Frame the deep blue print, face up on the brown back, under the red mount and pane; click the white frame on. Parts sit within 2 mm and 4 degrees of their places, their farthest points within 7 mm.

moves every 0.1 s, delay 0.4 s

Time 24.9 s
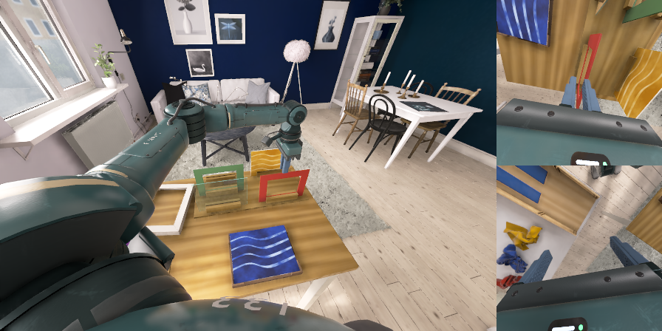C538 R624554238500600500419500558110e611509165 L530599367500600500481500598004e459539343 E535538

L476539474
L477541475
L478541476
L480538478
L483532481
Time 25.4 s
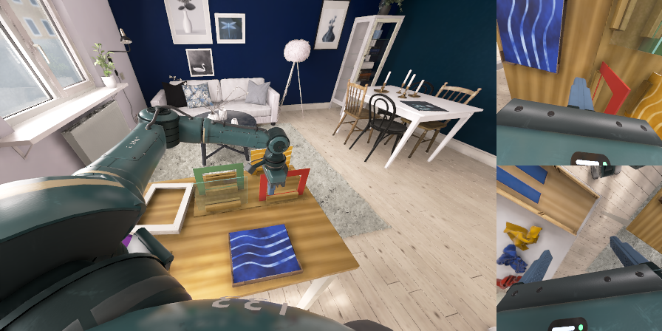C538 R624553238500600500419500558110e610508165 L517616352500600501483499598000e444543343 E535538

L488522486
L493514491
L496511496
L499511499
L500513500
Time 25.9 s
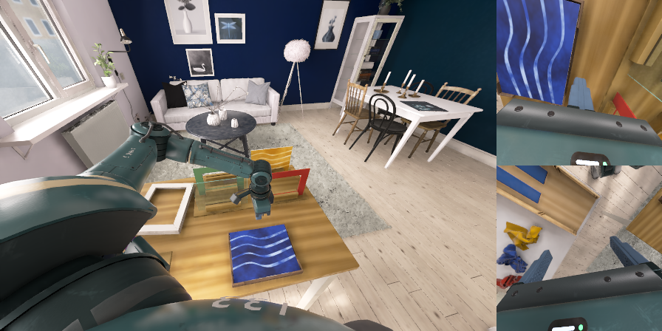C538 R624553238500600500419500558110e611508165 L507634341500600500483500598000e438551341 E535538

L500514500e506503500
L500511498
L501506495
L501503495
L501501496
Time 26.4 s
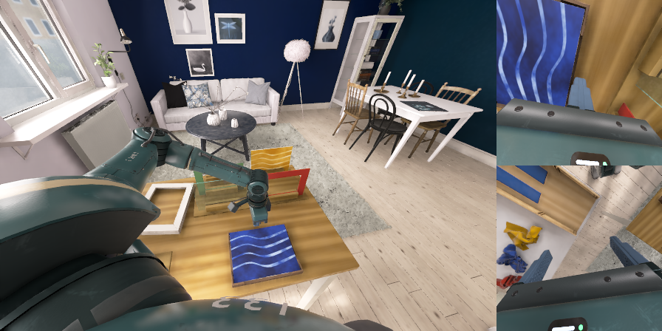C538 R624553238500600500419500558110e611509165 L506640340500600500483500598000e438554340 E535538

hold
L500499500
L500496502
L500492504
L500483503
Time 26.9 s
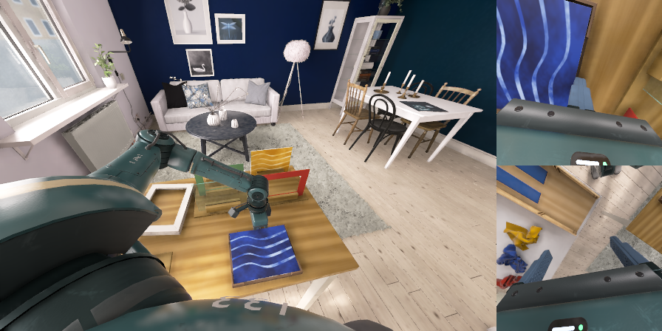C538 R624554238500600500419500558110e611509165 L507643338500600500483500598000e439555340 E535538

L499476501
L500477500
L500482500
L500490500
hold
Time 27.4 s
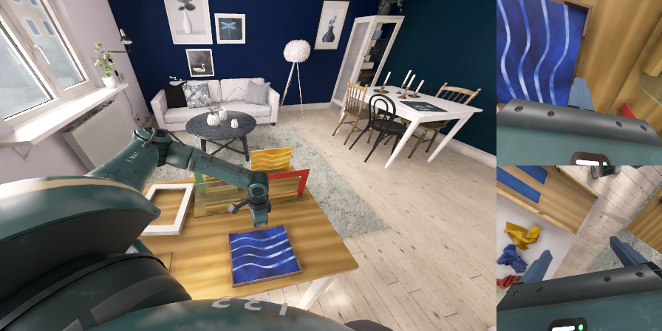C538 R624554238500600500419500558110e611509165 L506636339500600500483500598000e437552340 E535538

hold
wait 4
L502496503
L506491505499500500536
L511482510
L515475514
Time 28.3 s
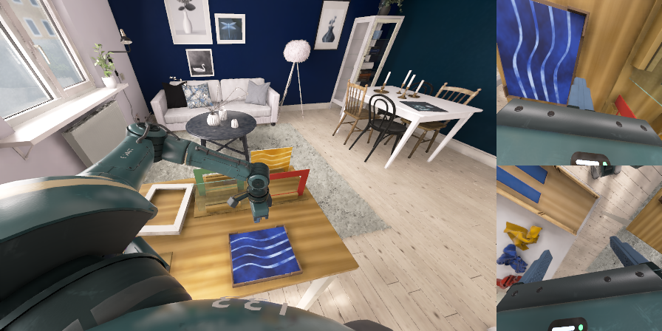C538 R624554238500600500419500558110e611509165 L506631339500600500483500598000e436550340 E535538

L520468518
L522465520e520483505
L524463522501499500500e522482505
L525464524
L525467526500499500500
